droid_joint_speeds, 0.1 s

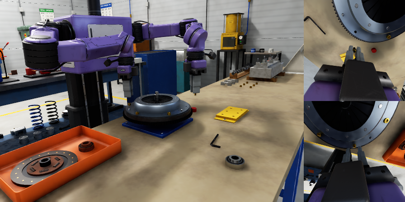R joints 78 34 91 133 -64 -113 104, 303 -50 133, 1 0 -100, 52 -85 0, 22. L joints 94 33 80 91 -57 -99 -33, 529 113 145, 0 0 -100, -85 52 0, 12. Torso joints 790. Base. Camera 997 -664 361, -65 71 -28, 75 66 -5

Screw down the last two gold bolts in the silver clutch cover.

[0.01, 0.00, 0.00, 0.00, 0.01, 0.00, 0.01, 0.77, -0.02, -0.17, -0.02, 0.02, 0.01, 0.00, 0.05, 1.00, -0.002, 0.000, 0.000, 0.00]
